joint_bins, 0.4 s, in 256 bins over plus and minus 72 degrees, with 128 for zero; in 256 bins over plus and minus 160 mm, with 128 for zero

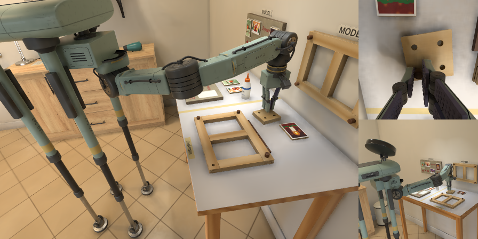R joints 37 102 -90 74 102 -93 -66, 834 9 41, 0 1 -100, -97 -23 -1, 12. Torso joints 561. Base. Camera 598 -685 478, -16 80 -58, 99 12 -10

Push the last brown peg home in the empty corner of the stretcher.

128 131 128 127 130 127 127 0 128 128 128 128
